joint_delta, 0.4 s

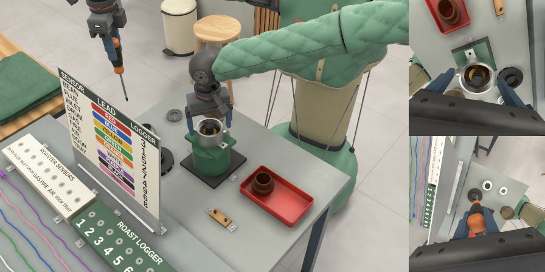R joints 118 49 -92 94 109 -107 -67, 769 -305 402, 0 1 -100, -91 -41 -1, 29. L joints 126 15 -121 105 -59 65 121, 683 -85 168, 0 0 -100, 74 -68 0, 98. Torso joints 512. Camera 1343 394 989, -55 -42 -72, -56 83 -5

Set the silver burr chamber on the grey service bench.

R501501501502500500501495 L493498495504491489505460
